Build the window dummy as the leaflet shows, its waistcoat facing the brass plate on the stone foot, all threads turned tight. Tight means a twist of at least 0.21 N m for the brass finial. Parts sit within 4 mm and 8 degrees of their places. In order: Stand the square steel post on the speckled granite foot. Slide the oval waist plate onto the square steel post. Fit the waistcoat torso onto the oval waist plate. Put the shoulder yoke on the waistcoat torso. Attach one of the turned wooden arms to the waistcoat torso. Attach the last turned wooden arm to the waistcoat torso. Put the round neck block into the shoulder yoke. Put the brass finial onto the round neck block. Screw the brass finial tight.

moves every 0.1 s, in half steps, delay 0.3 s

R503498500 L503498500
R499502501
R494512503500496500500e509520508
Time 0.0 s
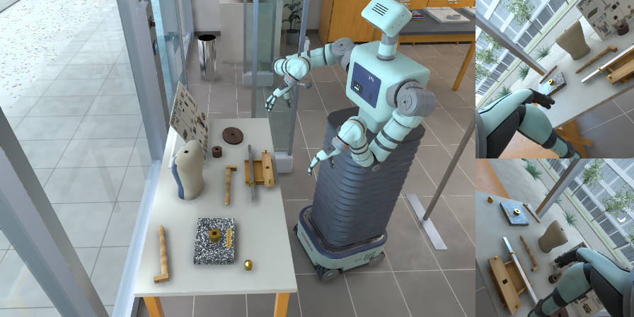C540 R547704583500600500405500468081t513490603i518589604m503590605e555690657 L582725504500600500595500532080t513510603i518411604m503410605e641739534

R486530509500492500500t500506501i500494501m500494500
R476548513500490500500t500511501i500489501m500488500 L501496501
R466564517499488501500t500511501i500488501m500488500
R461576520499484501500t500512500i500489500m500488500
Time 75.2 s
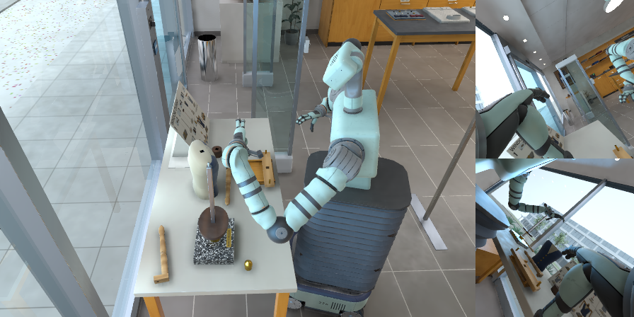C540 R584754613448577462438436455081t513469589i518610590m503611591e638667658 L509701523526570567520564425080t512527593i518395594m503394595e538735440

L501498499501500499500
hold
R501498499501498501500
R499498493507490507500
R494502483514476517500
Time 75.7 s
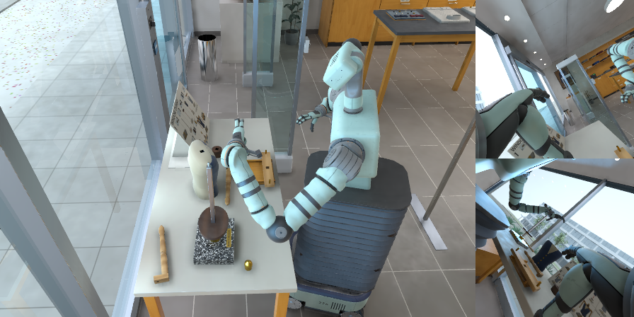C540 R585754613448577462438436455081t513469589i518610590m503611591e638667658 L509701523526570567520564426080t512527593i518395594m503394595e538735440

R491506475527460529500
R487510468539446543500
R483514463547432557500
R476520465556420574500
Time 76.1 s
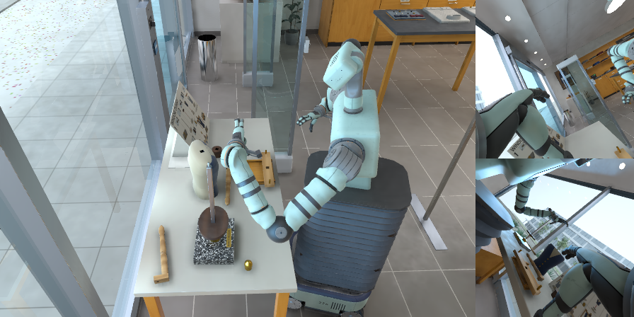C540 R584754611447576462446435446081t513469589i518610590m503611591e637668658 L509701523526569567520564426080t512527593i518395594m503394595e538735440

R466524472563410593500e446534515
R452528481569400607500e432530512
R433530491571394619500e424522509
R412526498571388631500e418518504
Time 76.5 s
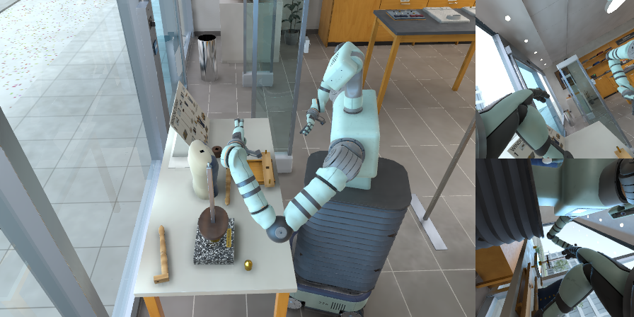C540 R579757604436564457509451413081t513469589i517610590m503611591e630675662 L509701523526569567520564426080t512527593i518395594m503394595e538735440

R387514501571384639500e412512498
R364496501571380642500e405498488
R349474497569378641500e405488480
R340452489569378635500e411478474
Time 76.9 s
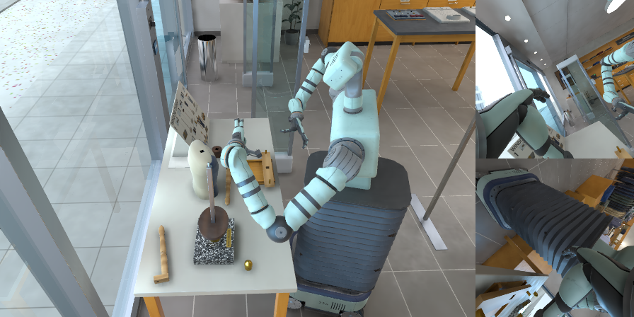C540 R561764601442529424576554463081t513469589i517610590m503611591e609681663 L509701523526570567520564426080t512527593i518395594m503394595e538735440

R340430480569382629500e415468467
R347412471568390619500
R362402460566400607500
R382396455563412595500
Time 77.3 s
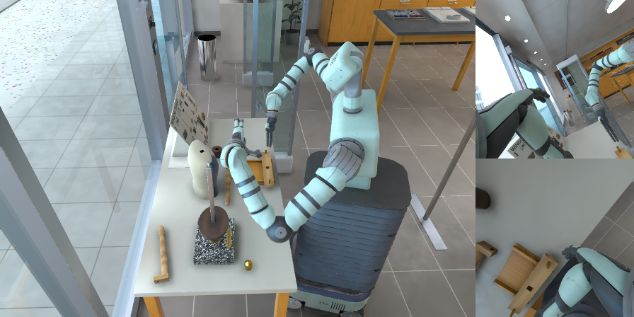C540 R533759600489536407496593536081t513469589i517610590m503611591e594678660 L508701523526569567520564426080t512527593i518395594m503394595e538735440

R403400453556428583500
R427410457549442567500
R449428464539456552500
R469450475524472535500
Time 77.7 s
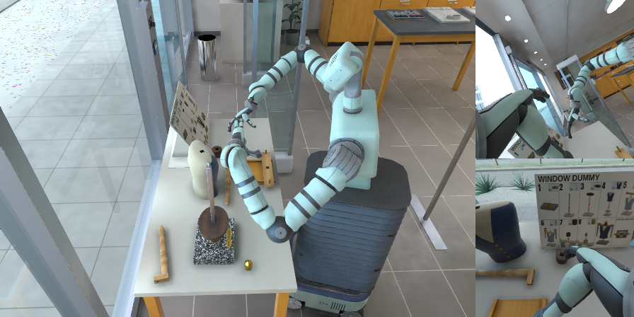C540 R503740593506578438408529528081t513469589i517610590m503611591e579670652 L508701523526569567520564426080t512527593i518395594m503394595e538735440

R486472489511486517500
R497490497503496506500
hold
hold
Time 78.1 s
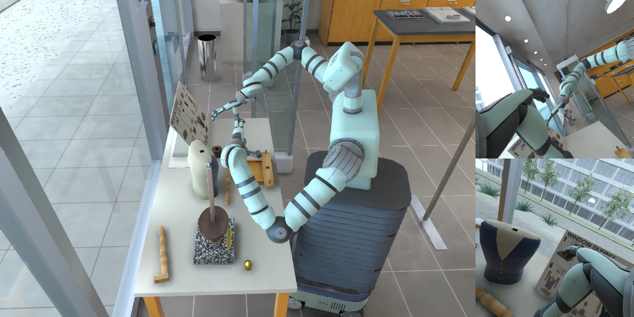C540 R489725586489592463401486495081t513469589i517610590m503611591e573664646 L509701523526569567520564426080t512527593i518395594m503394595e538735440

hold
hold
hold
R504498501
hold
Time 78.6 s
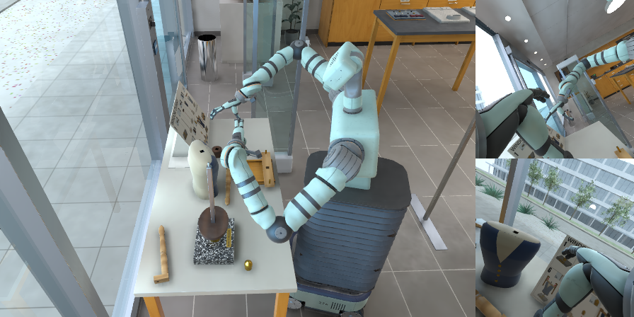C540 R489724586487593464402484493081t513469589i517610590m503611591e573664646 L509701523526569567520564426080t512527593i518395594m503394595e538735440

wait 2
B501497508
B502491523
B503485540
B504481553
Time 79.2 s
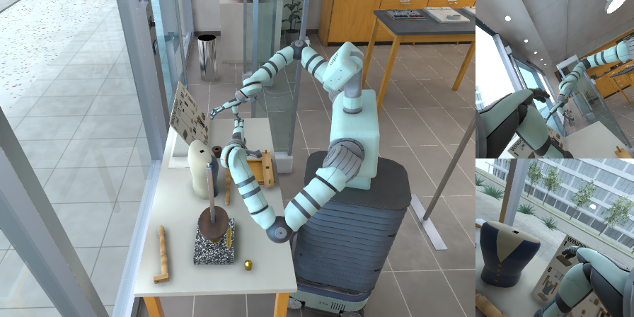C540 R489724586487593464402484493081t513469589i517610590m503611591e573664646 L509701523526569567520564426080t512527593i518395594m503394595e538735440

B505479560
B505478560
B505481552
B504486539
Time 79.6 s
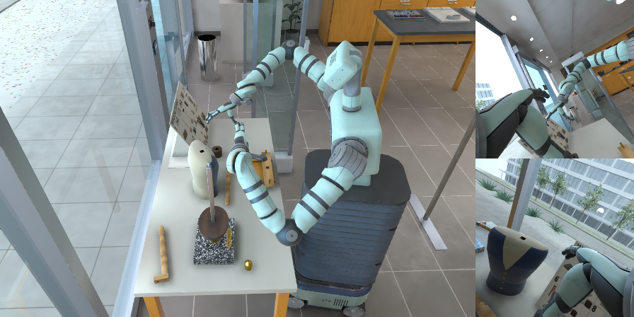C540 R483724576491593463403484482081t513469589i517610590m503611591e561664646 L510701516519569570528564429080t512527593i518395594m503394595e548735437

B502493521
hold
hold
hold
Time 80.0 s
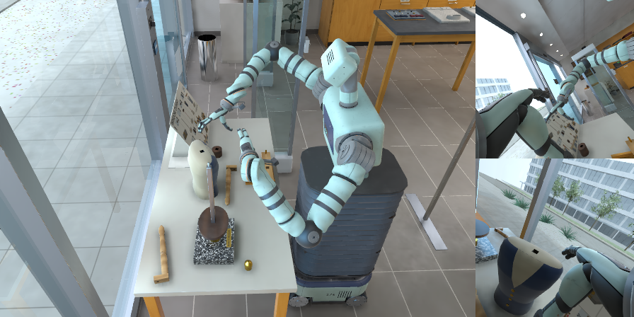C540 R477724563497592462407484467081t513469589i517610590m503611591e543664643 L512701508508570571539564434080t512527593i518395594m503394595e563735435

hold
hold
R493498501 L499500504500498497500
R482496499t500502502i500497502m500497502 L499504504503494494500
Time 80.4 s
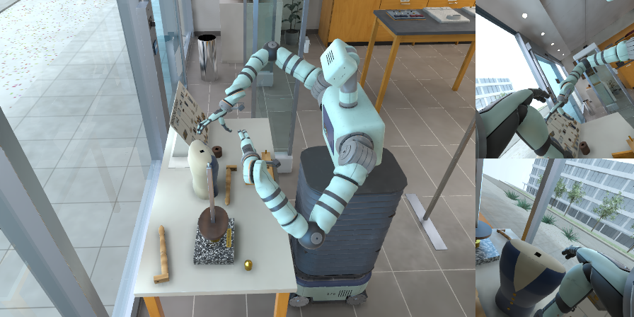C540 R477724561497593462407484466081t513469589i517610590m503611591e541664642 L513701506507569572539564434080t512527593i518395594m503394595e564735434

R466496498i500499500m500499500 L494510506504488490500
R452498498t500504503i500497502m500498501 L490516510505484483500
R445498499t500503503i500497503m500497503 L487522513507480479500
R446498501t500502501i500499501m500499501 L485524513507478476500
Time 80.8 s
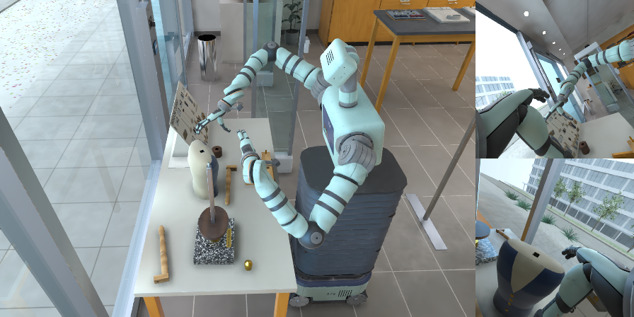C540 R473724561498593462407484466081t513469590i517609590m503610592e540664640 L512702507507568573544564436080t512527593i518395594m503394595e565737435

R460498500t499500500i500501500m500499501 L485524516507478476500
R476496499i501500500 L486526514508476477500
R490496499t500504502i500496502m500497501 L486526511508474477500
R500496500t500501500i500499500m500500501 L486526509510474479500
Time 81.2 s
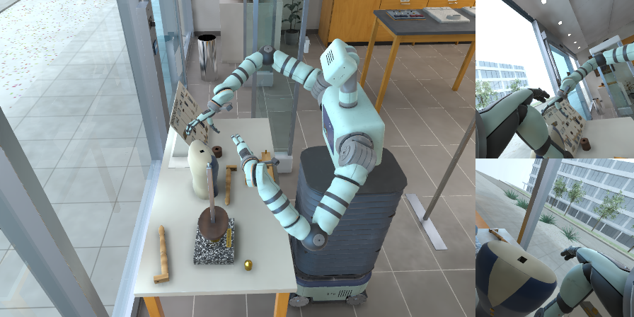C540 R462724561498593462407484466081t513473593i517606593m503607593e536667636 L509706509507564576560558446080t512527593i518395594m503394595e567739435

Rt500504503i500497502m500498501 L486528506508474480500e517526517
Rt500499500i500501500m500500501 L487530507508472480500
Rt500500501m500499500 L486528506510472482500
Rt500505503i500497502m500497501 L486530503510472482500
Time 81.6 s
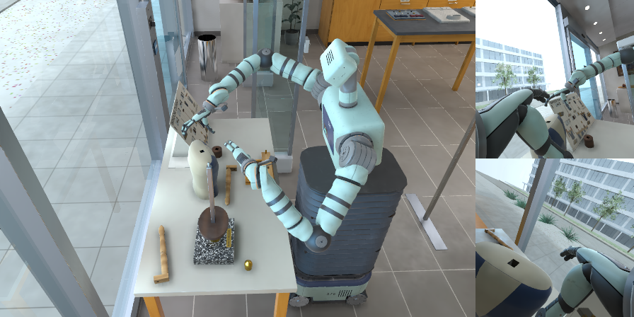C540 R459724561498593462407484466081t513474593i518605593m504606594e534668634 L505712512503558581579549462080t512527593i518395594m503394595e571743436

Rt500499499i500500501m500500501 L489532500508472483500
L487532499510470484500
Rm500501500 L487534496510470484500
L486536494510470484500
